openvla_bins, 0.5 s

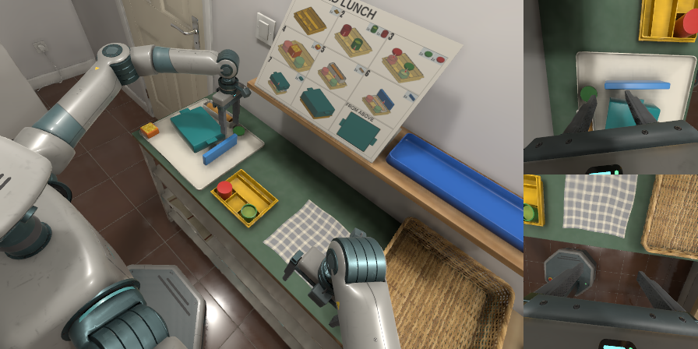R 113 285 601, -12 59 80, 72 60 -34, 128. L -127 -195 1035, -7 62 78, -54 63 -55, 67. Base. Camera 825, 11 -59 -80

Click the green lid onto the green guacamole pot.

128 128 128 128 128 128 255 145 115 166 126 128 128 134 128 128 128
